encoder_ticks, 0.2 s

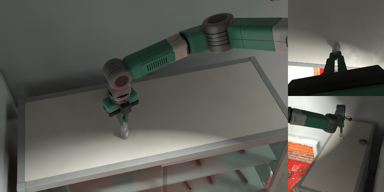R joints 62 66 -91 73 68 -83 83, 527 -226 91, 0 0 -100, -94 -33 0, 10. Torso joints 362. Base. Camera 587 586 1100, -11 -66 -74, -98 21 -4
2749,2801,1018,2875,2817,1108,2994,10,362,0,0,2048

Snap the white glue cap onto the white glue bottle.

2749,2795,1015,2873,2812,1113,2993,5,362,0,0,2048
